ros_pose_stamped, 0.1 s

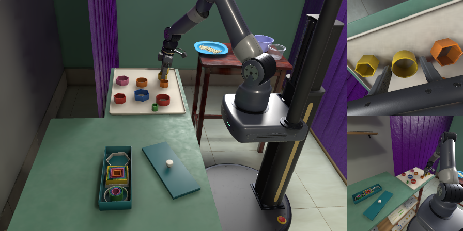R 408 -376 32, 18 -1 -98, 3 100 0, 60. Base. Camera 581 1075 754, -14 -82 -56, -99 13 6
pose: {position: {x: 0.4080, y: -0.3761, z: 0.0321}, orientation: {x: 0.016, y: 0.996, z: -0.003, w: 0.089}}
gripper: {position: 0.0605}
base: {forward: 0.0000, left: 0.0000, turn_left: 0.000}

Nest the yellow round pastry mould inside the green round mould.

pose: {position: {x: 0.4082, y: -0.3762, z: 0.0317}, orientation: {x: 0.016, y: 0.996, z: -0.003, w: 0.089}}
gripper: {position: 0.0398}
base: {forward: 0.0001, left: -0.0002, turn_left: 0.000}
